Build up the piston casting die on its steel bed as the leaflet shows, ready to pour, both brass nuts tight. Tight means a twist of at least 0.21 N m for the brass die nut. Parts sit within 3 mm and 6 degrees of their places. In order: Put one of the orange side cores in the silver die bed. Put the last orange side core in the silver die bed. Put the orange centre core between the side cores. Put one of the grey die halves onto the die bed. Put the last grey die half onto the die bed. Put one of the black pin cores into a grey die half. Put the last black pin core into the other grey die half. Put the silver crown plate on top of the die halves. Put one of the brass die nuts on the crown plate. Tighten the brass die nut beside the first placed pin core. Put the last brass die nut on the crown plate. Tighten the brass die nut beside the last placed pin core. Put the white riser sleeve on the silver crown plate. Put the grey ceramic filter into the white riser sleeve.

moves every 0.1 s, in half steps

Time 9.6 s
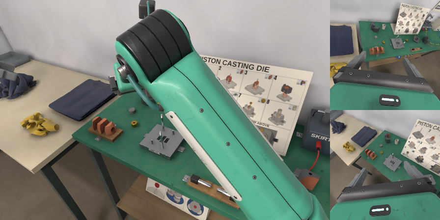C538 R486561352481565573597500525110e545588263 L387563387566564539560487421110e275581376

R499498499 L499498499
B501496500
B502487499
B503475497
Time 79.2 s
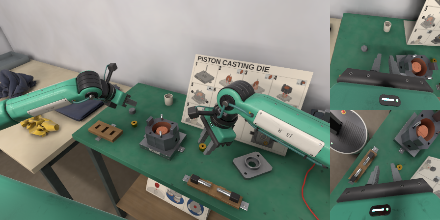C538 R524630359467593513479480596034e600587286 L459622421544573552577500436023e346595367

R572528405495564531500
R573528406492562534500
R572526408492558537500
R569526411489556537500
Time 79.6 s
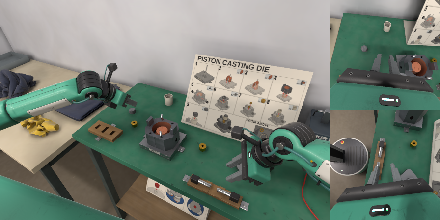C538 R539636340452584527529486595034e610587247 L460622420544573552577500436023e346595367

R556526424489546534500
R543526441491536527500
R523530464493522519500
R508530483496512510500
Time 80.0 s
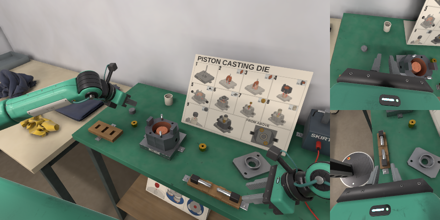C538 R547643329445576534552499586034e610580225 L459622420544573552577500436023e346595367

R500522494499506504500
R496512499
R494504500
R497500500
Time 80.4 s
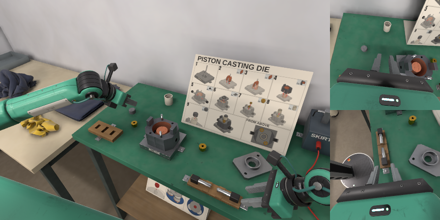C538 R547645329445576535553500585034e610580224 L460622421544573552577500436023e346595367

hold
R499498499
hold
hold
R497498500
R496498502
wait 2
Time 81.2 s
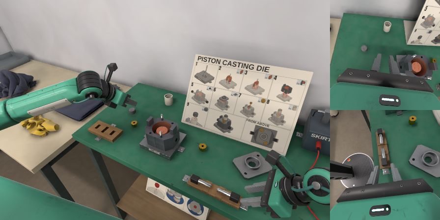C538 R547645329445576535553499585034e610581225 L459622421544573552577500436023e346595367

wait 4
R492508503499498501500
R483516506
R476524510
R473528513
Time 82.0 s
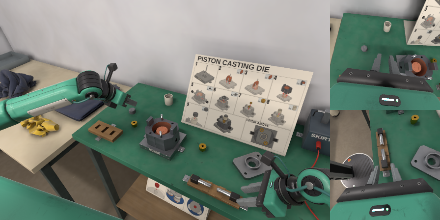C538 R544649331444575534552500585034e610584228 L460622421544573552577500436023e346595367

R478526509e501516528
R483516506
R492506503
hold
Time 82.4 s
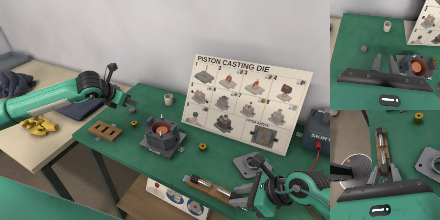C538 R540653332444576534552500585034e610586232 L460622421544573552577500436023e346595367

hold
R499498499500500500466
hold
hold
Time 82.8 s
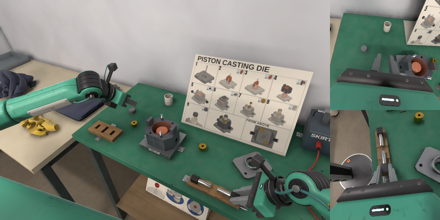C538 R540653332444576534552500585019e610586232 L459622421544573552577500436023e346595367

hold
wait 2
R500486497
R499472499
R493452507
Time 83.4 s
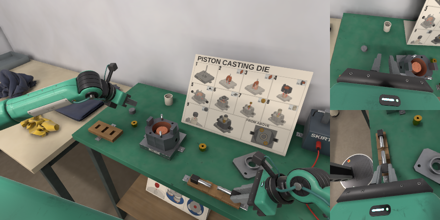C538 R540649332444576534552501585019e610585232 L460622421544573552577500436023e346595367

R486440520
R477452542
R466474562
R454496586
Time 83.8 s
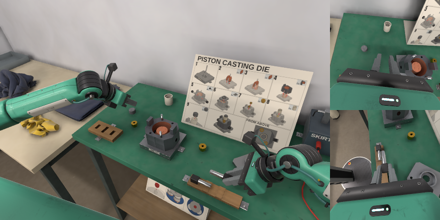C538 R535641343444576534552501585019e610587240 L459622421544573552577500436023e346595367

R447510602
R441516607
R441514607e464538621
R443514597e461528610
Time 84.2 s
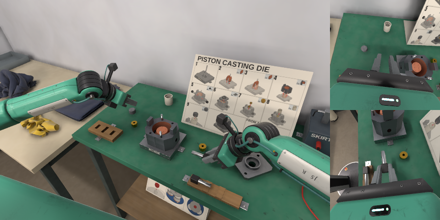C538 R523645366444576533552501585019e605597266 L460622421544573552577500436023e346595367

R449512585500502500500e461520596
R456508566
R463502547
R474502525
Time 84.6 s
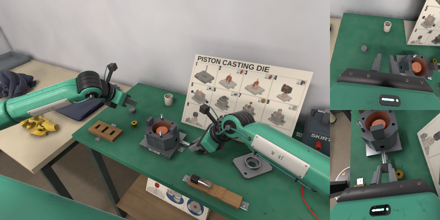C538 R514647379444576533552501585019e597601283 L459622421544573552577500436023e346595367

R486500509
R496498502
hold
R499498499
hold
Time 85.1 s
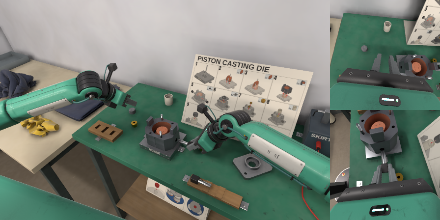C538 R512647381444576534553501585019e596601285 L459622421544573552577500436023e346595367

hold
hold
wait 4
R503498497
hold
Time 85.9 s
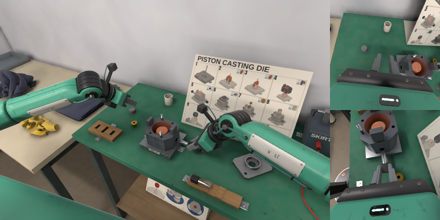C538 R513647380444576534553501585019e596601285 L459622421544573552577500436023e346595367

R500498497
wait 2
R499496499
R494496500503498500500
R490496502
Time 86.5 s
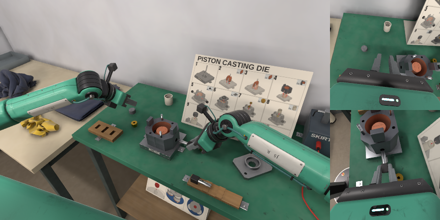C538 R512647381444576534552500585019e596601285 L459622421544573552577500436023e346595367

R489498503
R490498504
R490498504
R492498503
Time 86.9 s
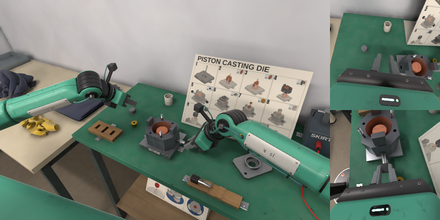C538 R510647382444575534552500585019e595602287 L459622421544573552577500436023e346595367

R490498504
R490498504
R490498504
R492498503
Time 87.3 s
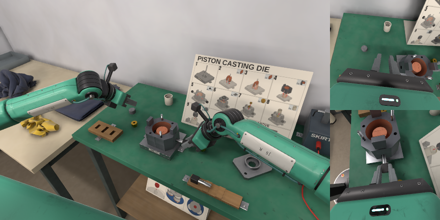C538 R508647383444575534552500585019e594602288 L459622421544573552577500436023e346595367

R489498503
R489498503
R489498503
R490498504
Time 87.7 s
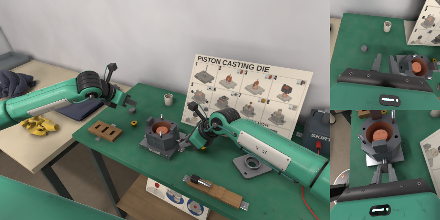C538 R506647384444575534552500585019e592602290 L459622421544573552577500436023e346595367

R490498504
R492498503
R492498503501500501500
R490498504
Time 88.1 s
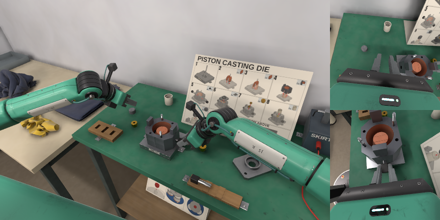C538 R504647385444575534552500586019e591603292 L459622421544573552577500436023e346595367

R489500503503500503500
R489500503503500503500
R490500502503500503500
R492500500503500503500
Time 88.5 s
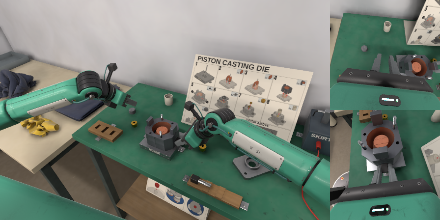C538 R502647387442573536552499585019e590604292 L459622421544573552577500436023e346595367

R494500500
hold
R494500500500500500500
hold
R499498499
hold
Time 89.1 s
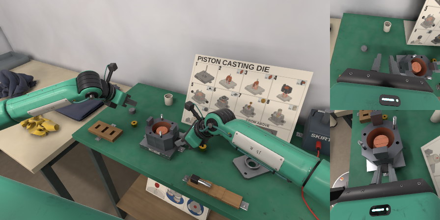C538 R502647387442573536552499585019e590604292 L459622421544573552577500436023e346595367

hold
hold
R500498497
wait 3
R499498499500500500511
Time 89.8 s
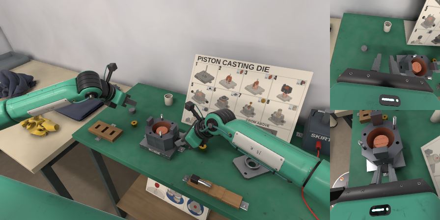C538 R502647387442573536552499585019e591604292 L459622421544573552577500436023e346595367

hold
hold
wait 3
R506490494 L503498486500504503511
R515478487500502500500 L506498470499512504500
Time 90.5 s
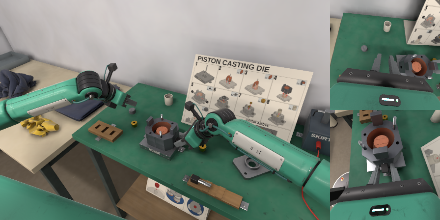C538 R502646386442573536552499585030e591604292 L459622420544574552576501435031e346595367

R539462479500508500500 L513498446497524506500
R563448472499518499500 L520500422496534510500
R586444468497528497500 L527500396493546513500
R600446468497538497500 L533500379493556513500
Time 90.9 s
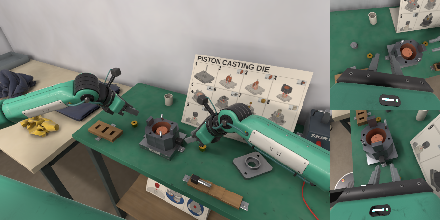C538 R515636382448574542563500578030e599598282 L463622404549578538558503419034e346594367

R610448469499546499500 L538502373493560510500
R613446469500550500500 L544506376493560507500e524496515
R601452472501546501500 L557514388493562504500
R584460478501538501500 L570522404494562500500
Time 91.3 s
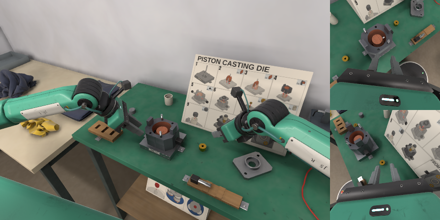C538 R538625375465574558585500552030e607590265 L473624379556582511517502401034e350593370

R559474485501526501500 L585534418494560497500
R535482489500516500500 L593540429497558494500
R515492495 L599542434497556492500
L595542439497552489500
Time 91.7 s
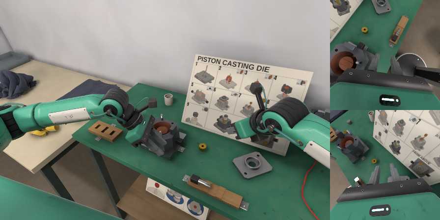C538 R547622373473573562592500540030e609588258 L493632363557581484473499404034e369601375

L581540447497544489500
R497498497 L563538458497534489500
L543534469497522492500
L526530481500512494500
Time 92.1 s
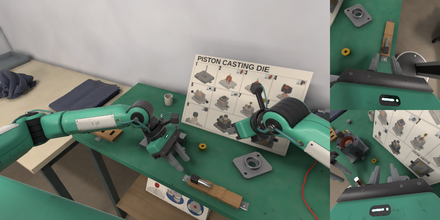C538 R548622373473574562592500540030e609588258 L507641353556576467449500414034e384609374

L513522490
L504514496
hold
hold
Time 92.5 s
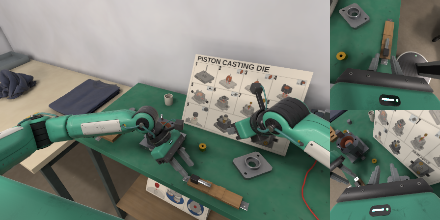C538 R547622373473574562592500540030e609588258 L510645352556575466447501415034e386611374

hold
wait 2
R494498500
hold
hold
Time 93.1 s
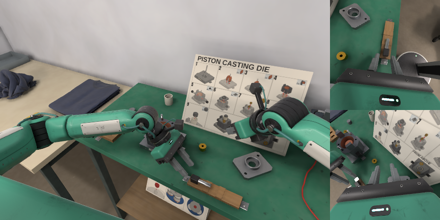C538 R547622373473573562592500540030e609588258 L510644352556575466447501415034e386611374

hold
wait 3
L501504496
L505510491
L511518486499500501500
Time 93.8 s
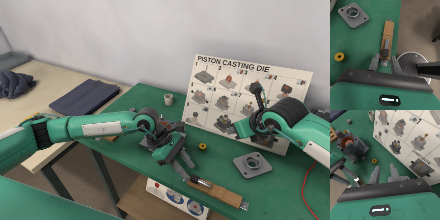C538 R547622373473574562592500540030e609588258 L511646351556575466447500415034e387612373

L515522484
L515524487
L514522488
L510516490
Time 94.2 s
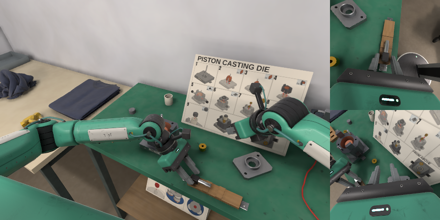C538 R547622373473574562592500540030e609588258 L514651348555576465447500415034e390615372

L506508494
hold
L499500499
L499498499499502499466
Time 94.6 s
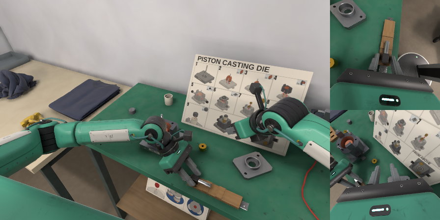C538 R547622373473574562592500540030e609588258 L515652348556576465447500415030e391616372

hold
L499498499500500500500
hold
hold
hold
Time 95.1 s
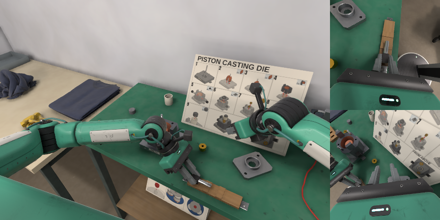C538 R547622373473574562592500540030e609588258 L515652348555575465447499415019e391616372

L492488500
L484474502
L465462505
L441458510
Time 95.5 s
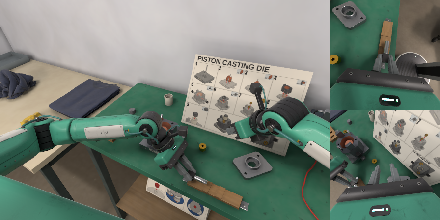C538 R547622373473573562592500540030e609588258 L510647349555576465447500415019e388614373

L415462516e419472503
R496496499 L397470521e399472495
L384474522
L377476524
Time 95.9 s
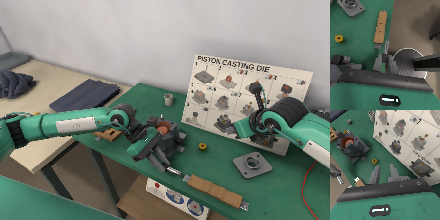C538 R547622373473573562592500540030e609588258 L488640354556575465447500415019e367608372

L376476525
L380478527
L393480536
L409486551
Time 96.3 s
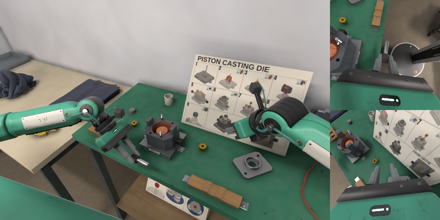C538 R547621373473573562592500540030e609588258 L464636361556575465447500415019e344601364

L434494575
L455502596
L474506611e513494512
Re501496501 L486510619e532498522
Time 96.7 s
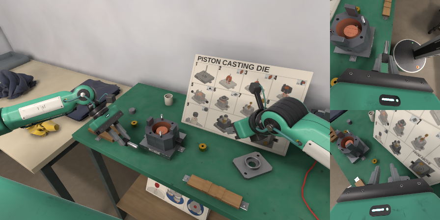C538 R547622373473574562592500540030e609588259 L455637383555575464447499415019e339598362

L491512622e544500529
L491512622
L495512609
L501512592
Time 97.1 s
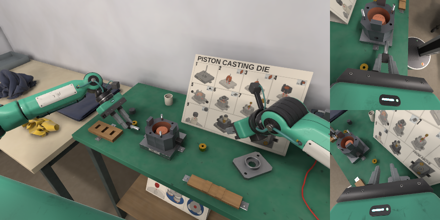C538 R547622374473574562592500540030e609587259 L454640408556575464447499415019e349599368

L510516562
L521520534
L528520505
L531518488
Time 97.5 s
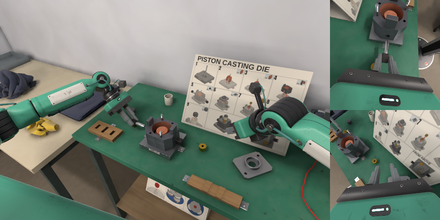C538 R547622373473574562592500540030e609587258 L459644414555575465447499415019e358600371

L524514484
L515508487
L507502493
hold
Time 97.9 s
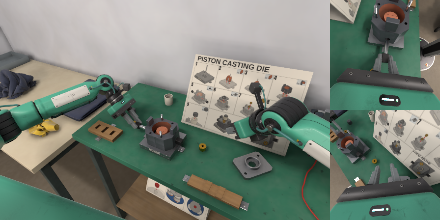C538 R547622373473574562592500540030e609587258 L462646412555576465447499415019e359602371

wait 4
L500498497
L504498496
L507498493
L508498491
L508498491
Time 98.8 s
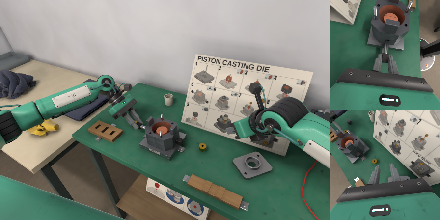C538 R547622373473574562592500540030e609587258 L463646411555576465447499415019e360602371

L507498493
L507498493
L510498493
L510498493
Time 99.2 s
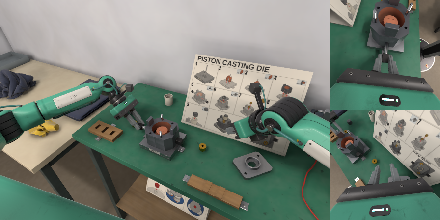C538 R547622373473574562592500540030e609587258 L465646410555575465447499415019e361602372

L508498491
L508498491500498500500
L508498491
L510498493
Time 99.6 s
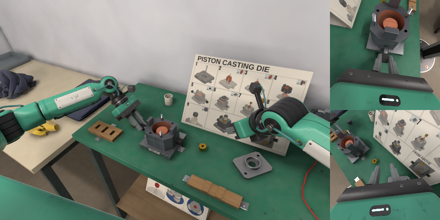C538 R547622373473574562592500540030e609587258 L467646408555576465448499415019e361603372

L510498493
L508498491
L507498493
L507498493
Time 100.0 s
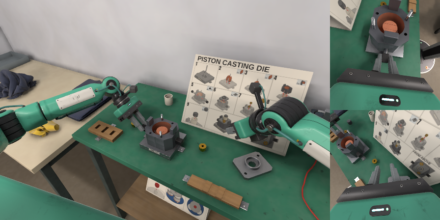C538 R547622373473574562592500540030e609587258 L470646407556575465448499415019e362603372

L510498493
L510498493499500499500
L510498493497500497500
L508500494497500497500
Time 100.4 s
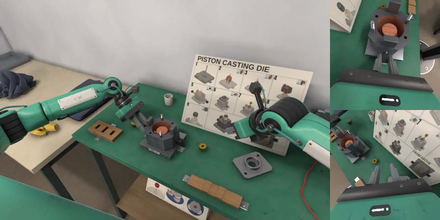C538 R547622373473574562592500540030e609587258 L471646406556575464447499415019e364604372

L508500494497500497500
L507500496
hold
L503500497500500497500
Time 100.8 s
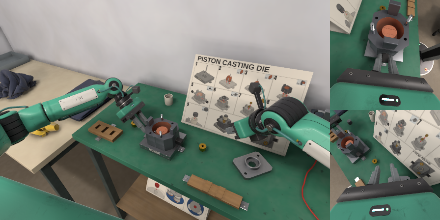C538 R547621373473574562592500540030e609587259 L473646405557574463447498415019e365604372

hold
hold
L500498497
hold
hold
hold
L499498499
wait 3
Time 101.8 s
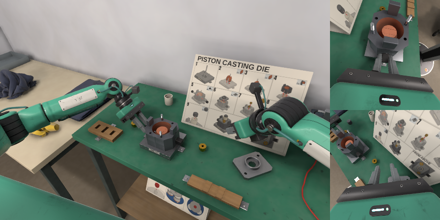C538 R547622373473574562592500540030e609587258 L473646405557573463447498415019e364604372

L500498497500500500511
hold
hold
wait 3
R504504493500504500536 L494490503
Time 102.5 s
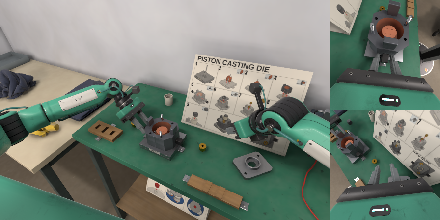C538 R547622373473574562592500540030e609587258 L473646405557573463447498415030e364604372

R512514484500508500500 L487480507500496500500
R525528471500516500500 L476460516501488501500
R536540460499524499500 L465442525503478503500
R546552450499530499500 L465430528503462503500
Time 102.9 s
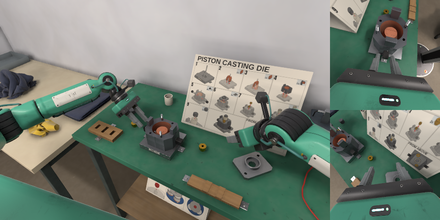C538 R552627368480574564596500529066e610587251 L468639409560574469455498411030e359601372

R553560445499534499500 L469428529501450501500
R548560452499530499500 L475434526501448499500
R537554467500524500500 L479442522503452497500
R524546484500516500500 L485460516501464496500
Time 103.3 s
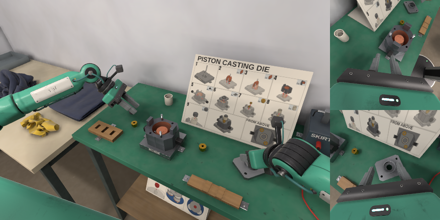C538 R562640358495574567600500508066e610589240 L463625415567574493490500401030e348594368

R513536495500508500500 L490474510500478497500
R504524501
R499514501 L499494499500498500500
hold
